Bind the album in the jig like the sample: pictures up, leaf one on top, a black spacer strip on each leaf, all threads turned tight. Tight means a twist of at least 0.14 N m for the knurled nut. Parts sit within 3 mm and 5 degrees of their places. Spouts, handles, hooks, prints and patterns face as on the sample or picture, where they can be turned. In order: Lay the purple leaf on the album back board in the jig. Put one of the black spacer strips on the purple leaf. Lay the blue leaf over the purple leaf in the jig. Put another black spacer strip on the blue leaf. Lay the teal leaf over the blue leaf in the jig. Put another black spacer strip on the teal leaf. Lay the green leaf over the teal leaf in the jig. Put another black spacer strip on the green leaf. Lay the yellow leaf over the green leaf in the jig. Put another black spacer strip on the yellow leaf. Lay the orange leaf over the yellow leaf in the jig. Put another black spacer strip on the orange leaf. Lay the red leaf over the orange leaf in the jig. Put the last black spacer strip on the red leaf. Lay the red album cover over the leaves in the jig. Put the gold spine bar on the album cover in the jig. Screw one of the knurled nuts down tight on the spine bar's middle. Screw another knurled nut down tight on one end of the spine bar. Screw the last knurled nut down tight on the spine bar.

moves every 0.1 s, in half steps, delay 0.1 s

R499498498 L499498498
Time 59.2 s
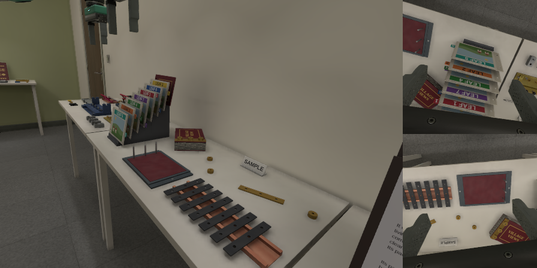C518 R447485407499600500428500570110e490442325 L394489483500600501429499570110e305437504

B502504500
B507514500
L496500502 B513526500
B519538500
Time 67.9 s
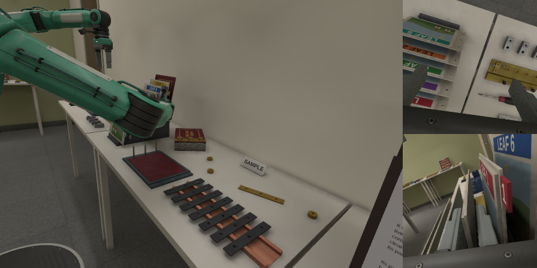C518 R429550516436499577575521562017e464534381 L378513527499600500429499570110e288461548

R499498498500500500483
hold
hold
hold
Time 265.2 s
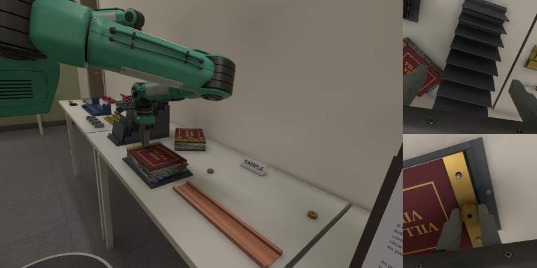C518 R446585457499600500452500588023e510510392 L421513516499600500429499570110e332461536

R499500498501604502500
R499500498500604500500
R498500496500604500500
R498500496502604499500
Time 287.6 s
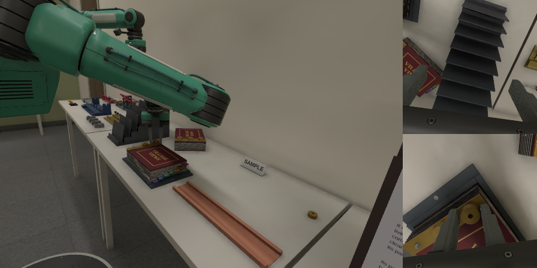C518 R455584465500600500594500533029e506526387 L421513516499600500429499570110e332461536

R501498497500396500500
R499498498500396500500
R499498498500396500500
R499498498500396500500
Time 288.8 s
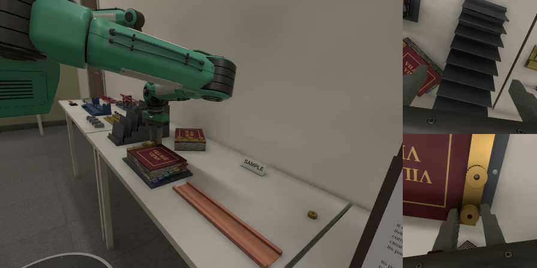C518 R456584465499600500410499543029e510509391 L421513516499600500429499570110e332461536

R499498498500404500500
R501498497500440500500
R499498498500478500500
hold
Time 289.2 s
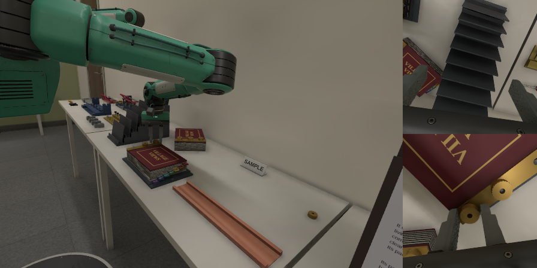C518 R456584465499600500402499480029e510506392 L421513516499600500429499570110e332461536

R499498498500502500471
hold
hold
hold
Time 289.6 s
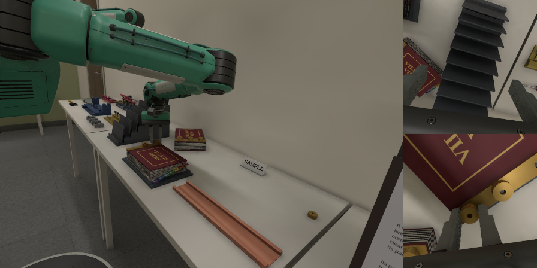C518 R456584465499600500402499479023e510506393 L421513516499600500429499570110e332461536

R498498496500508500500
R498498496500544500500
R498500496500584500500
R498500496500604500500
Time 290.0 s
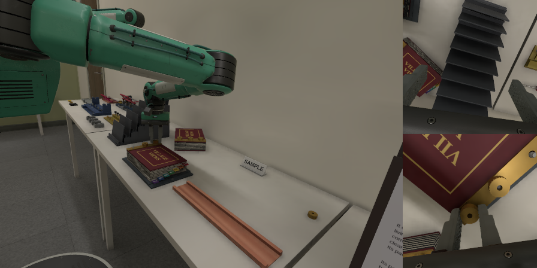C518 R456584465499600500400499501023e510507392 L421513516499600500429499570110e332461536

R498500496500608500500
R498500496500606500500
R498500496500606500500
R498500496500608500500
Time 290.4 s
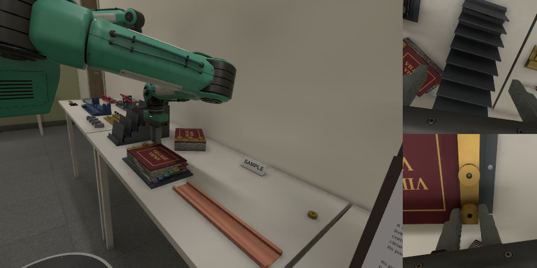C518 R456584465499600500431499573023e510511391 L421513516499600500429499570110e332461536

R498500496500608500500
R498500496500610500500
R498500496500608500500e496520495
R498500496500608500500
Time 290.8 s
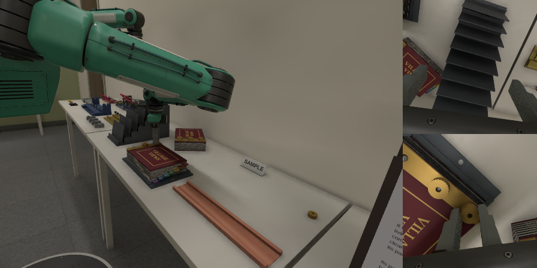C518 R456584465499600500506500600023e509517389 L421513516499600500429499570110e332461536

R498500496500608500500
R498500496500608500500
R498500496500606500500
R498500496500606500500
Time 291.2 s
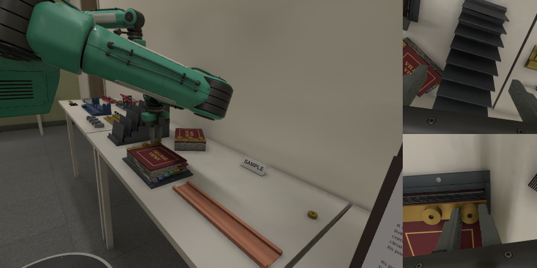C518 R456584465499600500576500565023e508522387 L421513516499600500429499570110e332461536

R499500498500608500500
R499500498500608500500
R499500498500608500500
R499500498500608500500
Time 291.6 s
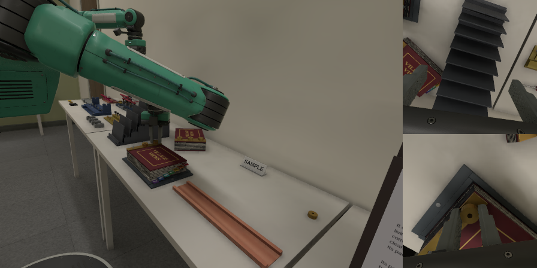C518 R456584465499600500599501489023e506528386 L421513516500600500429499570110e332461536

R499500498500608500500
R498500496500608500500
R498500496500606500500
R498500496500606500500
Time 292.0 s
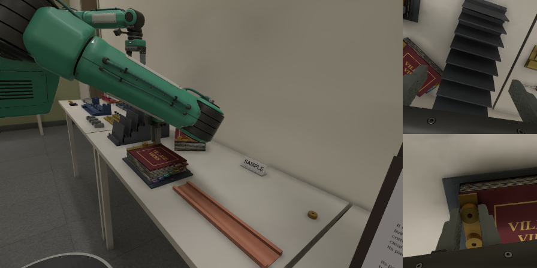C518 R456584465499600500553501415023e502537384 L421513516499600500429499570110e332461536

R498500496500608500500
R498500496500608500500
R500500496500606500500
R500500496500608500500
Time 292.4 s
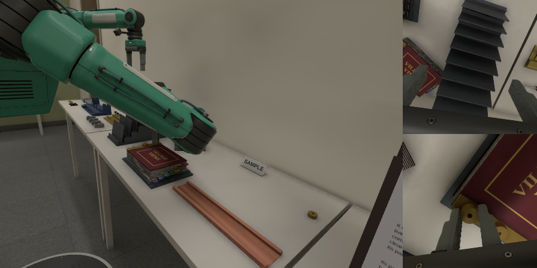C518 R456584465499600500485500401023e498543383 L421513516499600500429499570110e332461536

R500500496500600500500
R500500496500564500500
hold
hold
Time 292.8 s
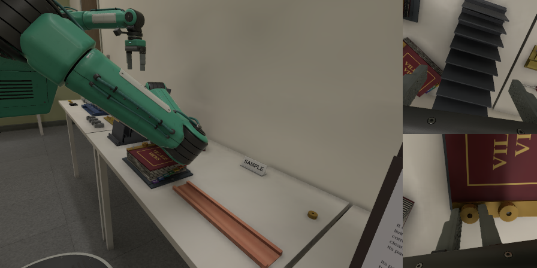C518 R456584465499600501432500426023e493551382 L421513516500600500429499570110e332461536

hold
R501498497500500500500
hold
hold
hold
R499498498500500500500
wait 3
R501498497500500500510
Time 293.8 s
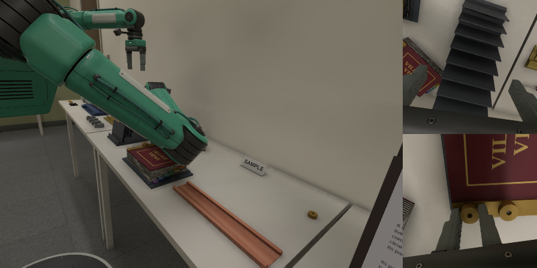C518 R456584465499600501432500427023e493551382 L421513516499600500429499570110e332461536

R501498497500500500506
hold
hold
R499498498500488500500
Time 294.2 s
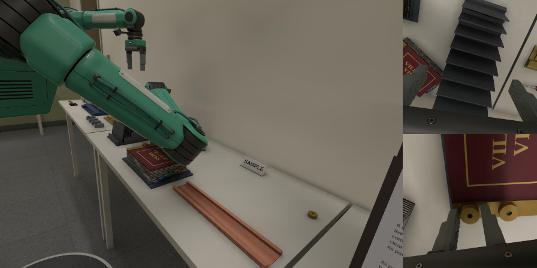C518 R456584465499600500432500427029e493551382 L421513516499600500429499570110e332461536

R498500496500450500500
R498500496500414500500
R498498496500400500500
R499498498500396500500
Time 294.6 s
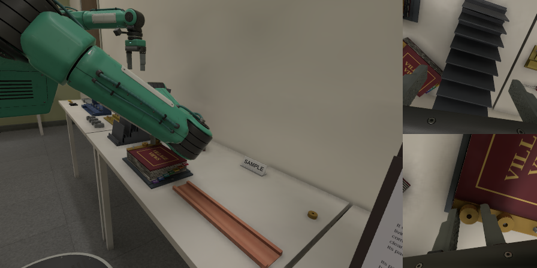C518 R456584465499600500470500405029e496547382 L421513516499600500429499570110e332461536

R501498497500394500500
R501498497500396500500
R499498498501398502500
R499498498501398502500
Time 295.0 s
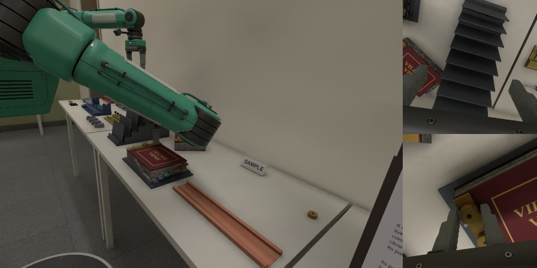C518 R456584465500600500547500412029e501539384 L421513516499600500429499570110e332461536

R499498498500396500500
R499498498502396499500
R499498498501396502500
R499498498500396500500
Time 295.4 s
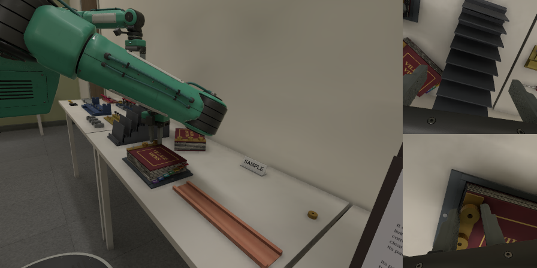C518 R456584465499600500596501471029e504532385 L421513516499600500429499570110e332461536

R499498498500396500500
R499498498500398500500
R499498498500398500500
R499498498500396500500
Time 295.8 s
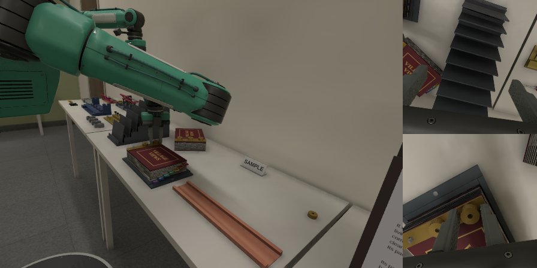C518 R456584465500600500589500546029e507525387 L421513516499600500429499570110e332461536

R501498497500396500500
R499496498500396500500
R499498498500396500500
R499498498500396500500
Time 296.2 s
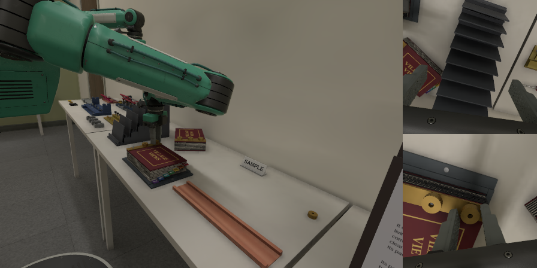C518 R456584465500600500530500595029e508519388 L421513516499600500429499570110e332461536

R499498498500396500500
R499498498500396500500
R499498498500396500500
R499498498500396500500
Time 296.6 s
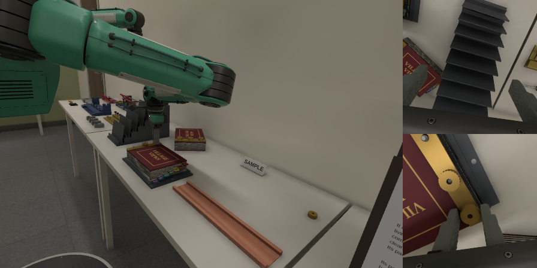C518 R456584465500600501454499589029e510514390 L421513516499600500429499570110e332461536

R499498498500396500500
R499498498500396500500
R499498498500396500500
R499498498500404500500
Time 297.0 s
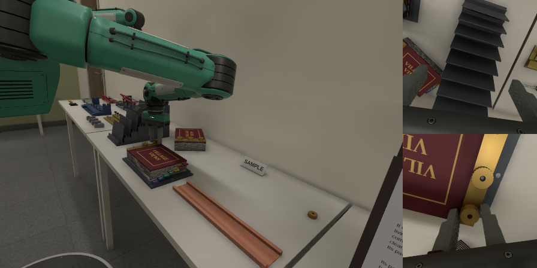C518 R456584465499600501405499530029e510509391 L421513516499600500429499570110e332461536

R501498497499442498500
hold
hold
R498500496500500500471
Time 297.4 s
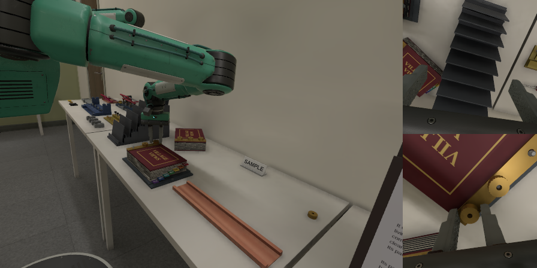C518 R456584465500600500400500495029e510506392 L421513516499600500429499570110e332461536

hold
hold
hold
R499498498500510500500
R499498498500548500500
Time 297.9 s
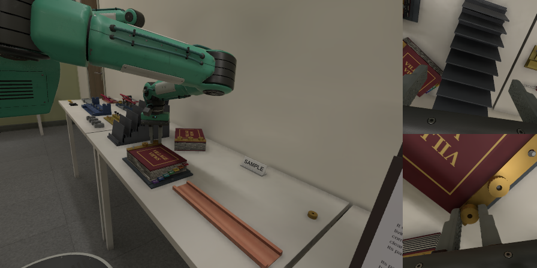C518 R456584465500600500400500495023e510506392 L421513516499600500429499570110e332461536

R499498498501586502500
R499498498501602502500
R499498498500604500500
R498500496500606500500
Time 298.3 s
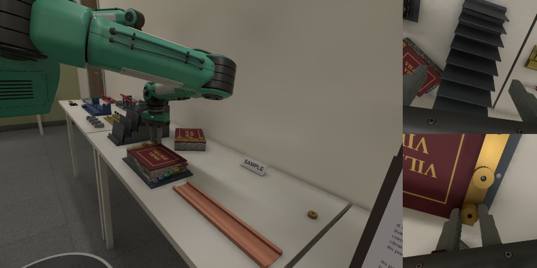C518 R456584465499600500412499547023e510510391 L421513516499600500429499570110e332461536

R498500496501604502500
R498500496501604502500
R498500496500604500500
R498500496500604500500
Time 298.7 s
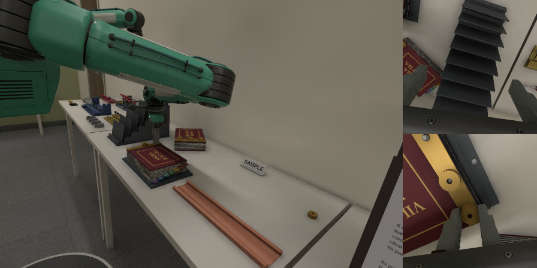C518 R456584465499600500471500596023e509515390 L421513516500600500429499570110e332461536

R498500496500604500500
R498500496500604500500
R498500496500604500500
R498500496500604500500
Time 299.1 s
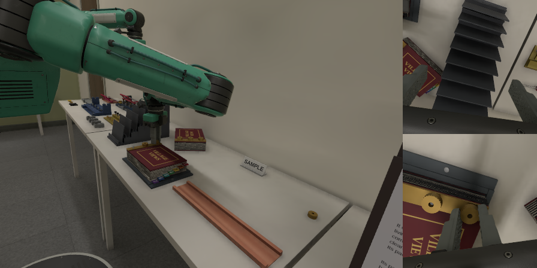C518 R456584465499600500547500588023e508521388 L421513516499600500429499570110e332461536

R498500496500604500500
R498500496500606500500
R498500496500604500500e491524495
R498500496500604500500
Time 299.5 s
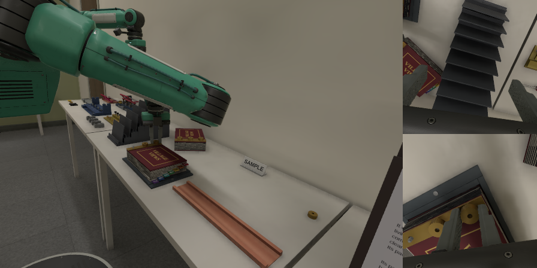C518 R456584465499600500596501528023e506527386 L421513516499600500429499570110e332461536

R498500496500604500500
R498500496500604500500
R498500496500606500500
R498500496500604500500
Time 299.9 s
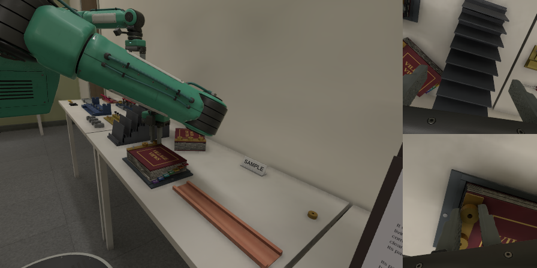C518 R456584465499600500588501452023e504533385 L421513516499600500429499570110e332461536

R498500496500604500500
R498500496500604500500
R498500496500604500500
R498500496500604500500
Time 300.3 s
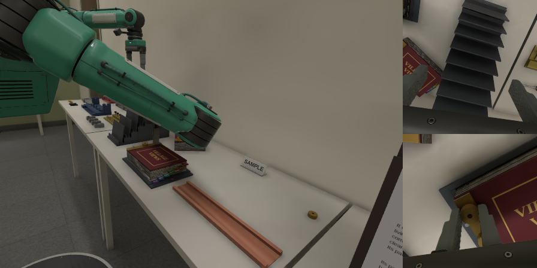C518 R456584465499600501528501404023e500540383 L421513516499600500429499570110e332461536

R498500496500604500500
R498500496500604500500
R498500496500594500500
R497500495498556501500
